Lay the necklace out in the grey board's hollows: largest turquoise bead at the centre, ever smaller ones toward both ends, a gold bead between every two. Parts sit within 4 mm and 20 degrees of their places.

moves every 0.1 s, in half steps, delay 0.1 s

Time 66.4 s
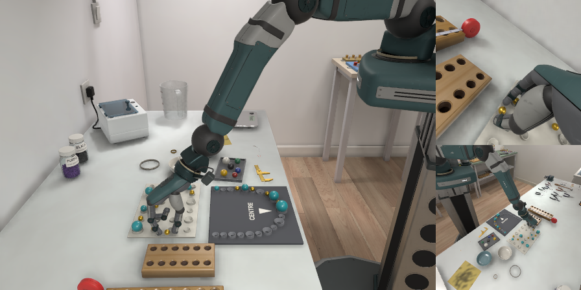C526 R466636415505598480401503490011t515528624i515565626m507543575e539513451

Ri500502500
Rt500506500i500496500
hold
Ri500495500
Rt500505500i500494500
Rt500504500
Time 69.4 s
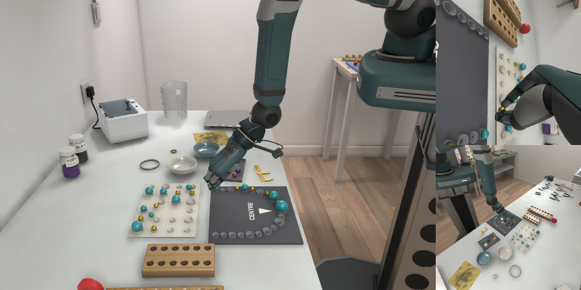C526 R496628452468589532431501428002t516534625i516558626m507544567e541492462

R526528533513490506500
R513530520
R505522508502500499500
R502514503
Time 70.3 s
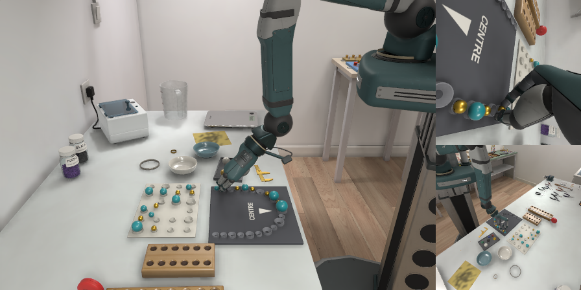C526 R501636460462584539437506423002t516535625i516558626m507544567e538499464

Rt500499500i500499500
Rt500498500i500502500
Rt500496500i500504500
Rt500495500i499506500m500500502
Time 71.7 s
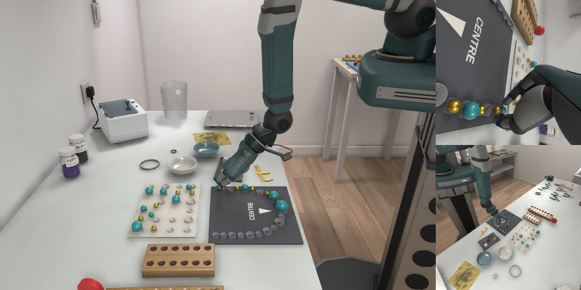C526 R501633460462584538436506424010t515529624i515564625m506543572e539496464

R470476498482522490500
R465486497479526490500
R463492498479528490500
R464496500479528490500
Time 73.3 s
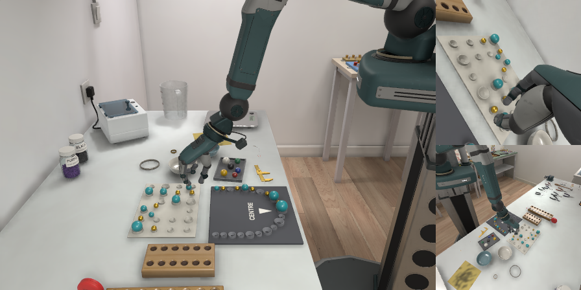C526 R481629457498599510405501470010t515529624i515564625m506543574e539493469

R487516499
R487526499
R493534500
R497526499
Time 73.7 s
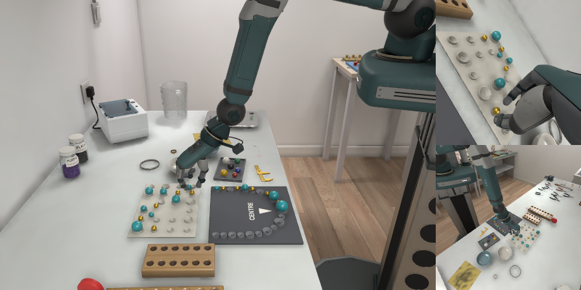C526 R478633457498599510405501470010t515529624i515564625m506543574e537497469

R500516500
hold
R500502500
hold
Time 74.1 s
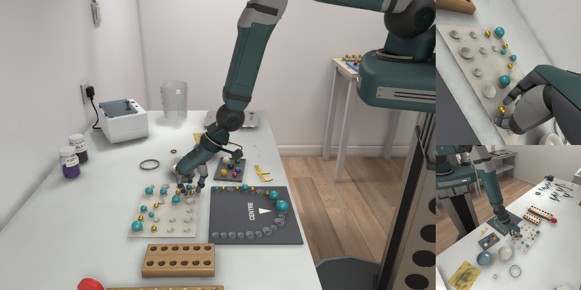C526 R478636457498599510405501470010t515529624i515564625m506543574e536501469

hold
Rt500504500i500496500
hold
Rt500504500
Rt500504500i500496500
hold
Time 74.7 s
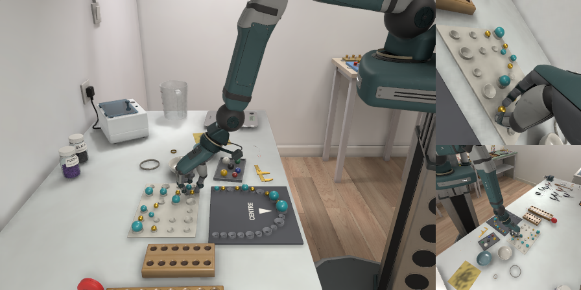C526 R478636457498599510405501470004t515533624i515561625m506543574e536501469

Rt500499500i500496500
Rt500502499i500498499
Rt501505499i501496499m500500497
hold
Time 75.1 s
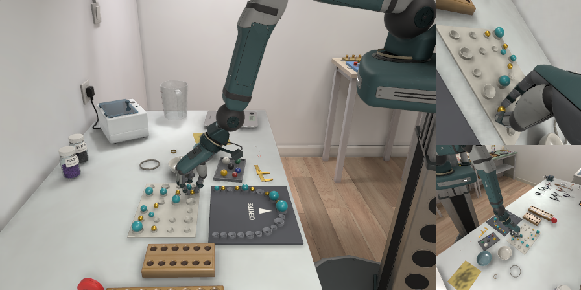C526 R478636457498599510405501470003t515533624i516559626m506543574e536501469

R502490499t501506499m500500497
R506478498m500500497
R525470491496504501500t500505499i500495499m500500497
R545466480490508499500m500500497
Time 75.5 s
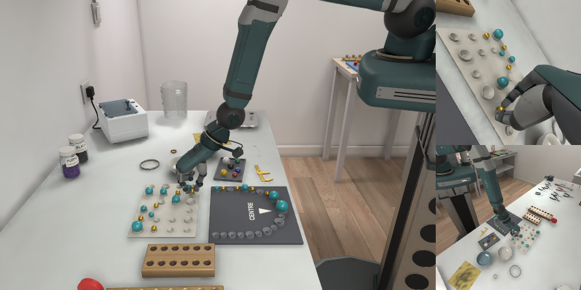C526 R479634457498599510405501470002t515535624i516559626m506544571e537499469

R568472470483514497500
R587482465480518494500
R595488462477522494500
R594492460474524493500
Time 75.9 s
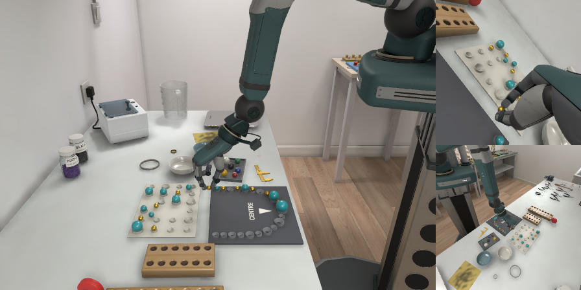C526 R493628450500600499402500480002t515535625i516559626m507544568e541490465

R595498459471524493500
R595502459473524491500
R595504459475522490500
R596508456475518490500
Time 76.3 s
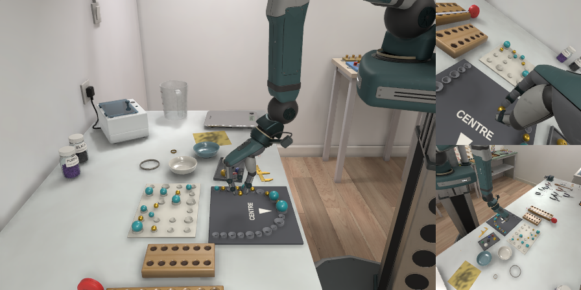C526 R514627441503598478400503498002t515535625i516559626m507544568e544488458

R590514458477512491500
R579520463483506492500
R556528476490502495500
R529532486495500496500
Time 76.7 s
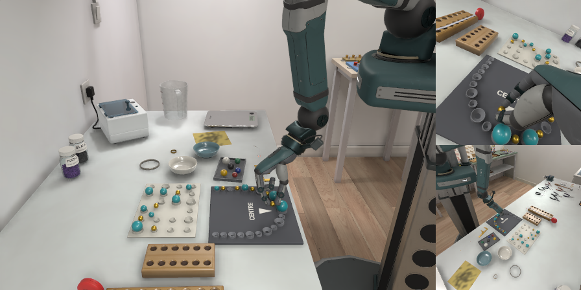C526 R533630433507593463401510506002t515535625i516559626m507544568e546493448

R512524492
R502514496
R502506499
R500502500
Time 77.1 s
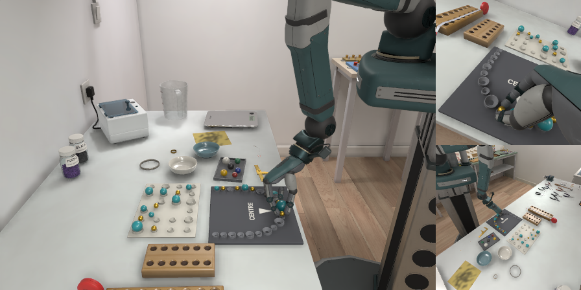C526 R537635431508592461401512506002t515535625i516559626m507544568e545499444

hold
hold
Rt501504499i501496499m500500499
Rt500501500i500499500
Rt500499500i500501500m500500501
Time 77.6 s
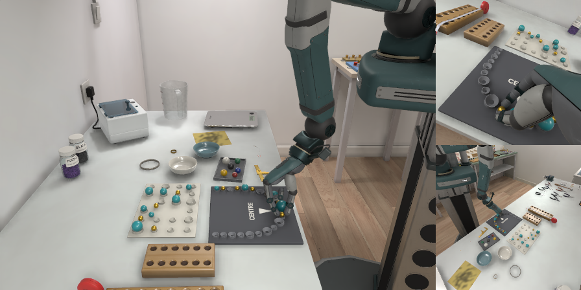C526 R537635431508592461401512506002t515535625i516559626m507544567e545499444

Rt500497500i500503500m500500501
Rt500495500i499505500
Rt500495500i499505500m500500502
Rt500497500m500499503
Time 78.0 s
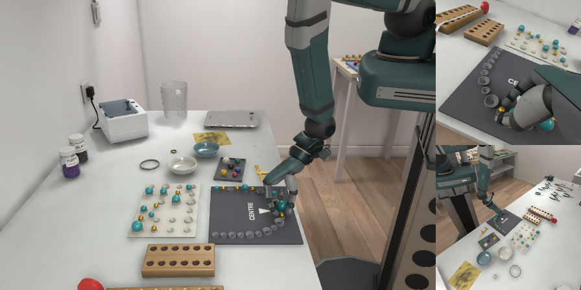C526 R537635431508592461401512506008t515531625i515562626m507544568e545499444

Ri500501499m500499504
hold
Rm500500502
R500498500m499501502
R500490500
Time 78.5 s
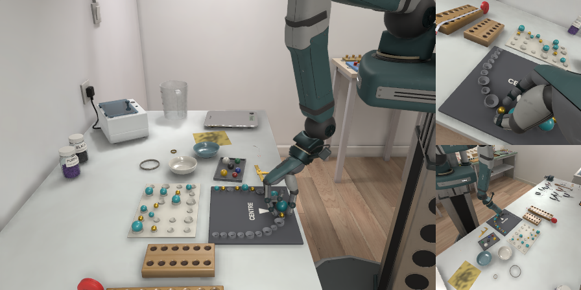C526 R537635431508592461401512506010t515529625i515564625m507543573e545499444

R497480502
R479470509504500502500
R458464516507500503500
R433470525510498505500
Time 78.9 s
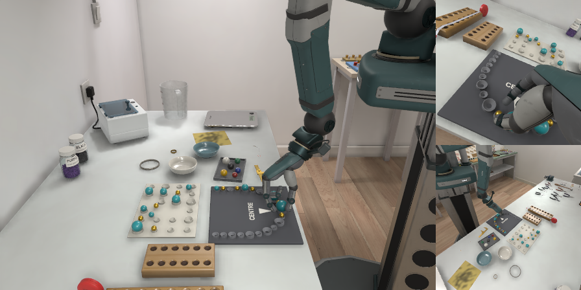C526 R535631431508592462401511506010t515529625i515564625m506544574e546494446

R412480534517494508500
R404488536520488508500
R400490537522484507500
R401494539524482508500
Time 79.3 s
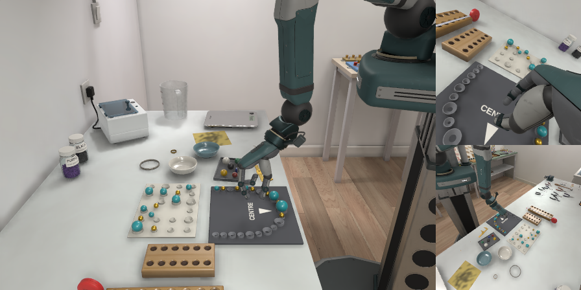C526 R517627438504596472400505502010t515529625i515564625m506544574e545487456

R401496539524480508500
R401500539524480508500
R401502539523478506500
R403504537522480505500
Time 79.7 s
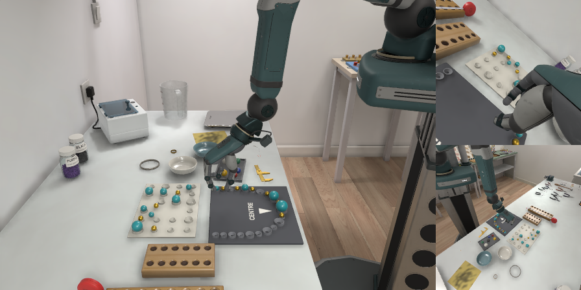C526 R496626446502600491401501488010t515529625i515564625m506544574e542488463

R406504535520482506500
R418508532517486503500
R434508527512490504500
R454508521508494502500
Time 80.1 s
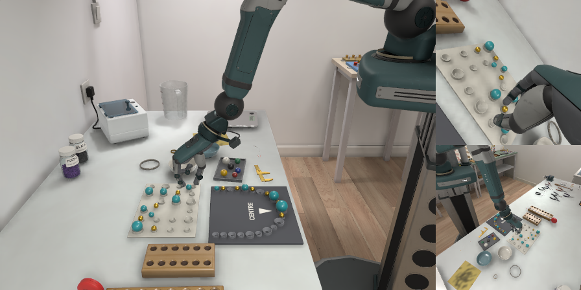C526 R475627454499600506403501475010t515529625i515564625m506544574e539494468

R474508512506496501500
R489504505
R497500502
hold
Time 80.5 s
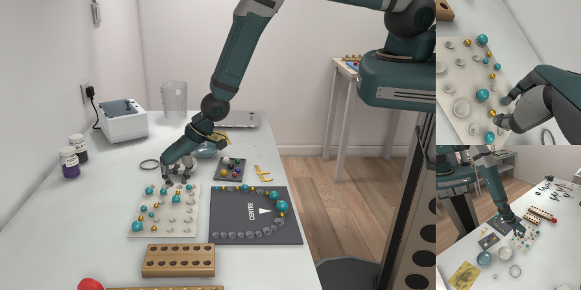C526 R468629457498599510404501471010t515529625i515564625m506544574e537498470

hold
R502510499
R502520499
R500526500
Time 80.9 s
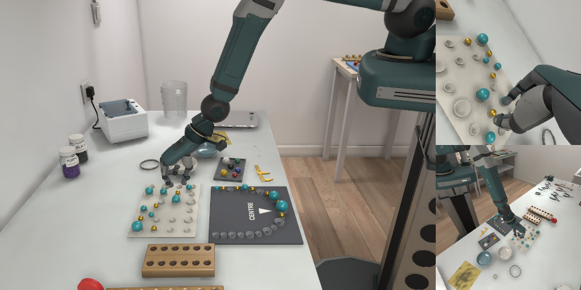C526 R468630457498599510404501471010t515529625i515564625m506544574e537499470

R500530500
R500524500
R500514500
hold
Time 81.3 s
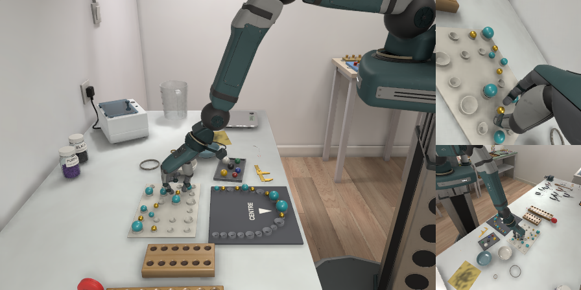C526 R468636457498599510404501471010t515529625i515564625m506544574e535504469

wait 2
Rt500506499i500496500
hold
R501502502t500506500i500496500
Ri500496500
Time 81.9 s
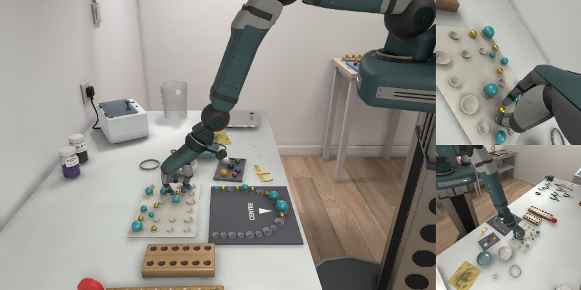C526 R468636457498599510404501471004t515534624i515561625m506544574e535505469

R500500500t500501500i500496500
Rt500501499i500498499
Rt501504498i501496498m500500497
hold
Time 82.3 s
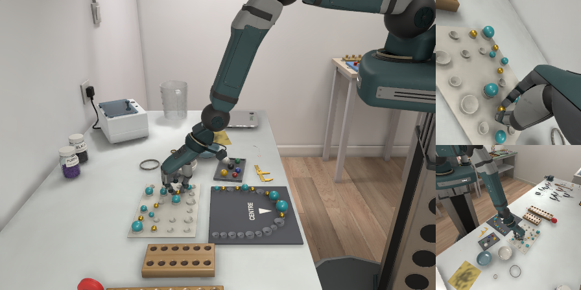C526 R468636457498599510404501471003t515534624i516559626m506544574e535505469

Rt501506499i501496499
Rt500505499m500500497
hold
Rm501500497
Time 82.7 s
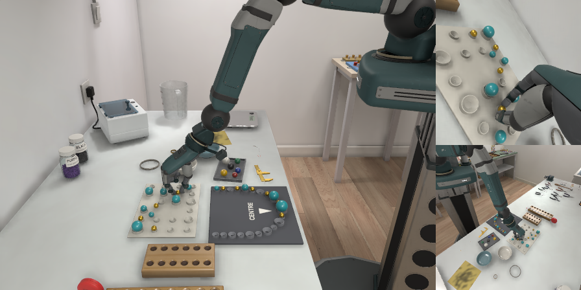C526 R468636457498599510404501471002t515535624i516559625m506544571e535505469

R500494500
R502484499
R514472493497502502500m500500498
R533466481492508503500
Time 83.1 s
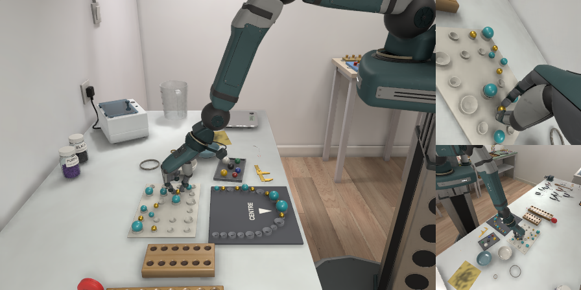C526 R468635457498599510404501471002t515535624i516559625m507544568e536503469

R554470469485514503500
R572480460478518503500
R576488460473522503500
R575492461471524503500
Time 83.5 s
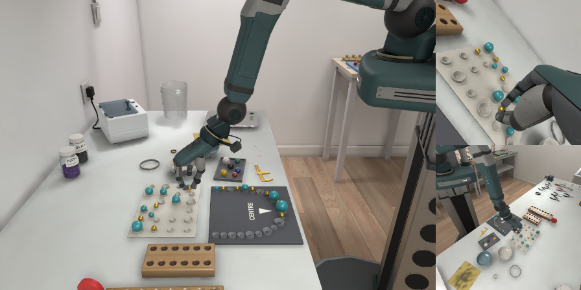C526 R479629450496600499402496480002t515535624i516559625m507544567e539494466

R570496464471524503500
R568500465471522503500
R565500465469520501500
R567502463468520499500
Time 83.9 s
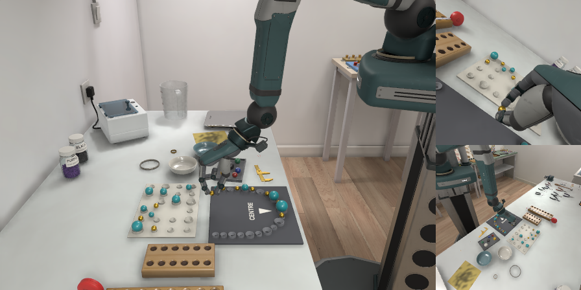C526 R495627442492597478400491499002t515535624i516559625m507544567e541492461

R567504463467518500500
R568504465467518500500
R571506463466516499500
R575510458465514497500
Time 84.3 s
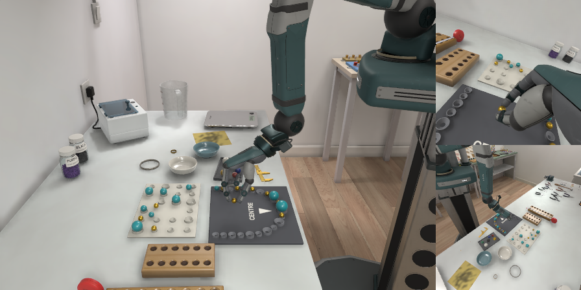C526 R509627434487589456401493515002t515535624i516559625m507544567e542496454

R577514457466510496500t502505499i500496499
R577520457470506494500
R562526464477502494500
R540532476486500497500
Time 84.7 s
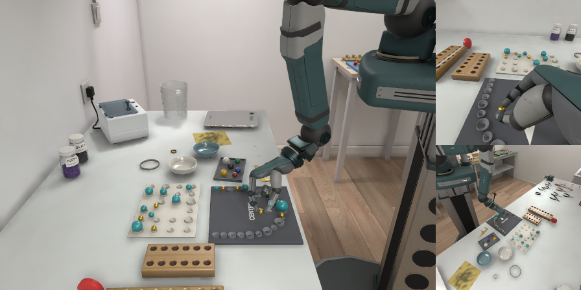C526 R526630424486576437403502524001t516536624i516560625m507544567e543506444

R518528488
R507520496498498501500
R503510498
Rt500504499i501495499
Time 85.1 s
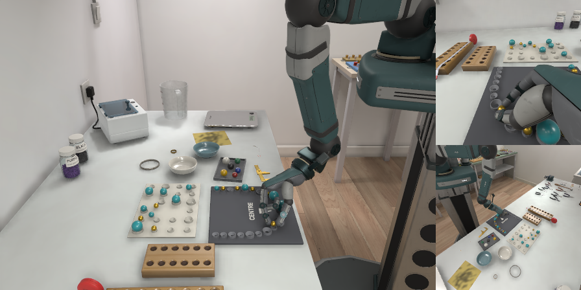C526 R531635421487572432403504523001t516536624i516560625m507544567e544514439

hold
R498500501
hold
R500500500
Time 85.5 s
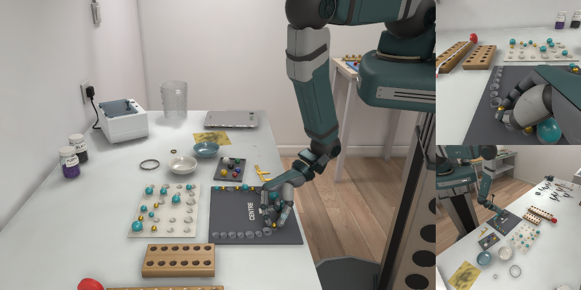C526 R531636421487572432403504523001t516535624i516559626m507544567e544515439

Rt499503499i500496499
Rt500501500i500499500
Rt500499500i500501500
Rt501497500i500503500
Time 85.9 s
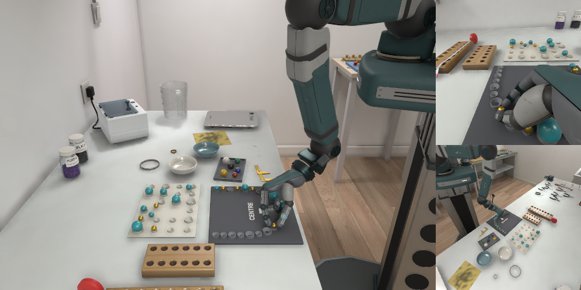C526 R531636421487572432403504523002t516535624i516560626m507544567e544515439

Rt501495500i500505500
Rt500489500i500511500m500499503
Rt499490500i499509500m500499505
Rm500500505
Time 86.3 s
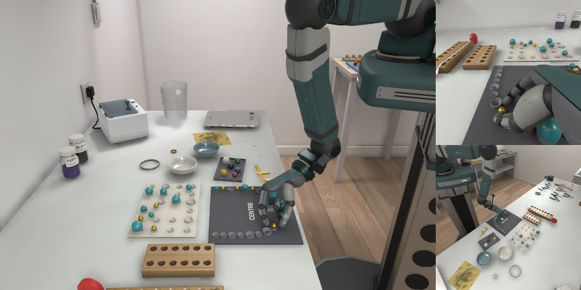C526 R531636421487572432403504523013t516527624i516568626m507543568e544515439

Rm500500504
hold
R500498500i500499500m499500502
R500490500
R496478501
